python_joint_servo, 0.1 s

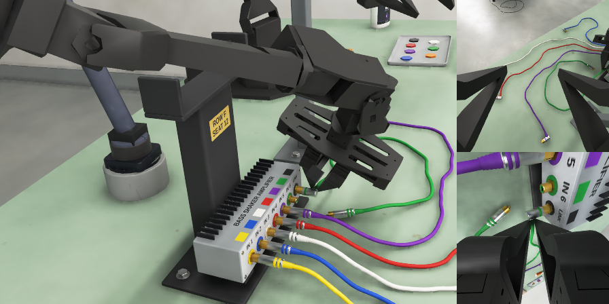R joints 51 35 78 34 68 -42, 302 -10 51, -36 37 -86, -90 10 42, 6. L joints 19 -17 126 45 30 122, 412 274 214, 56 -57 -61, -71 -70 0, 66. Camera 458 -606 428, -38 80 -46, 92 38 -10
right.servo_j([0.885, 0.608, 1.354, 0.586, 1.183, -0.731])
right.gripper.move(0.006)
left.servo_j([0.327, -0.304, 2.193, 0.789, 0.528, 2.133])
left.gripper.move(0.066)

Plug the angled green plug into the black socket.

right.servo_j([0.882, 0.608, 1.354, 0.586, 1.183, -0.736])
right.gripper.move(0.021)
